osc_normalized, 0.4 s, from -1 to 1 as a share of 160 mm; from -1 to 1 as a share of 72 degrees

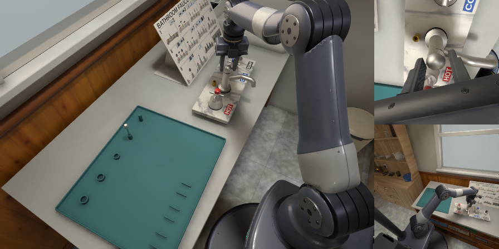R 476 -404 156, 0 0 -100, -84 -54 0, 39. Base. Camera 245 283 749, 31 -50 -81, -86 -51 -2

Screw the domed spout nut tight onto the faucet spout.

[0.000, -0.002, -0.011, -0.005, 0.000, 0.705, 0.29, 0.000, 0.000, 0.000]
